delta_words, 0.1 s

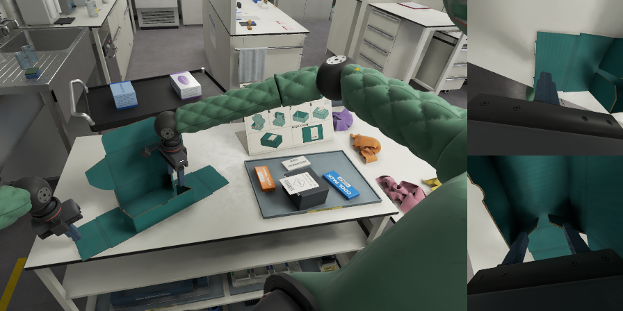R -189 687 740, -1 100 0, -62 -1 78, 66. L -453 728 522, 17 98 13, 83 -21 52, 0. Base. Camera 774, 1 62 78, 100 -2 0

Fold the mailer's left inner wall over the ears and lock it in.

R right 3 down 15 tipright 1 open 2 L left 29 down 18 near 15 tipnear 6 cw 2 tipleft 9 open 1 B500500500
